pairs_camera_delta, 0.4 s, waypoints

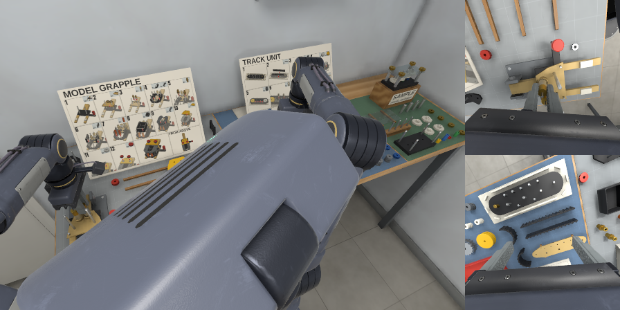R 193 -75 882, -4 68 73, -99 8 -12, 110. L -412 141 738, -4 68 73, 14 73 -67, 14. Base. Camera 749, 4 -68 -73

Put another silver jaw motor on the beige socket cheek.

R: position x=+0 y=+0 z=+0 | L: position x=+1 y=+2 z=+1 rotation rx=-0.2 ry=+0.0 rz=+0.0 grip=-14
